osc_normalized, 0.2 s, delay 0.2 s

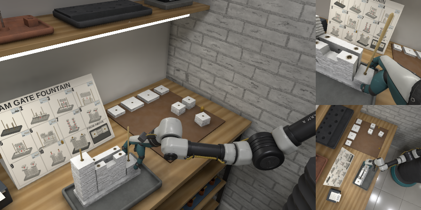R 644 -327 863, 29 22 -93, 61 -79 0, 49, tips 15 15 124, 24 79 125, 6 79 125, -10 42 56, -22 42 51. Base. Camera 631 341 1575, -9 -82 -56, -100 7 6

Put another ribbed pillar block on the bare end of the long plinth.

[0.000, 0.000, 0.000, 0.000, 0.000, 0.000, -0.40, -0.001, -0.063, 0.001, 0.001, 0.057, 0.001, 0.001, 0.057, 0.001, 0.003, -0.003, 0.008, -0.002, -0.006, 0.007, 0.000, 0.000, 0.000]
